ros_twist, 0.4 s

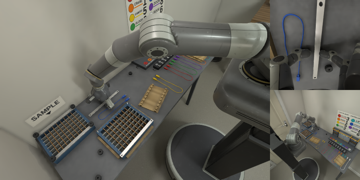R 683 303 806, 8 0 -100, 99 -6 8, 22, tips 0 -24 158, 30 120 161, 0 22 160, -30 120 161. Base. Camera 166 564 1556, 43 -47 -77, -79 -61 -7

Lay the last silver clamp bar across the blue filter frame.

twist: {linear: {x: 0.001, y: -0.001, z: 0.000}, angular: {x: 0.00, y: 0.00, z: 0.00}}
gripper: {position: 0.018}
thumb: {thumb_x: 0.000, thumb_y: 0.010, thumb_z: -0.001}
index: {index_x: 0.000, index_y: -0.024, index_z: 0.024}
middle: {middle_x: 0.000, middle_y: 0.000, middle_z: 0.000}
ring: {ring_x: 0.000, ring_y: -0.021, ring_z: 0.024}
cmd_vel: {linear: {x: 0.001, y: 0.000}, angular: {z: -0.002}}
